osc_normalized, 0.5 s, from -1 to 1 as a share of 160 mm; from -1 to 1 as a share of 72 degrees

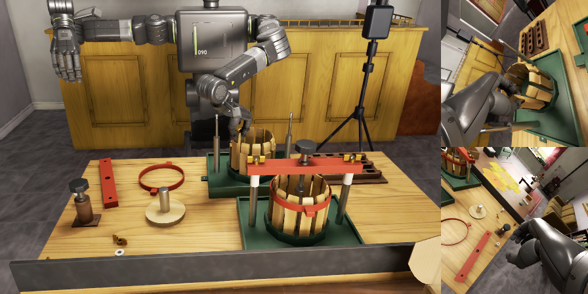R 412 -436 376, 0 0 -100, 97 25 0, 30, tips 15 24 124, 21 69 125, 4 69 125, -12 70 122, -28 72 109. L 460 57 181, -21 -6 -98, 48 -88 -5, 4, tips 15 -37 124, 23 -55 126, 7 -55 126, -10 -43 56, -22 -42 51. Base. Camera 1473 -76 674, -88 7 -46, 7 100 0

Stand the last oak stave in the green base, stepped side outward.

[0.000, 0.000, 0.000, 0.000, 0.000, 0.000, 0.38, 0.000, 0.000, 0.000, 0.000, 0.000, 0.000, 0.000, 0.000, 0.000, 0.000, 0.000, 0.000, 0.000, 0.000, 0.000, -0.003, 0.001, -0.081, 0.002, 0.002, 0.000, 1.00, 0.000, 0.000, 0.000, 0.000, 0.000, 0.000, 0.000, 0.000, 0.000, 0.000, 0.000, 0.000, 0.000, 0.000, 0.000, 0.000, 0.000, 0.000]
